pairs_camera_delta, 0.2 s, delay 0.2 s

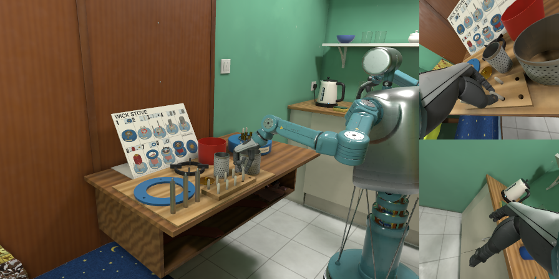R 983 -252 1904, -2 96 29, -18 -29 94, 96, tips 15 -12 123, 21 106 124, 4 106 125. L 135 118 1205, -1 96 29, 97 9 -24, 0, tips 15 -35 124, 17 -56 126, 6 -43 71. Base. Camera 538, 2 -96 -29

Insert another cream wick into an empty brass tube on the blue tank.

R: position x=+0 y=+0 z=+0 | L: position x=+10 y=-79 z=+23 rotation rx=+0.0 ry=+5.6 rz=+1.8 grip=+1 thumb thumb_x=+0 thumb_y=-3 thumb_z=-1 index index_x=+0 index_y=+4 index_z=-1 middle middle_x=+0 middle_y=+0 middle_z=+0 | base forward=+0 left=+0 turn_left=+0.0
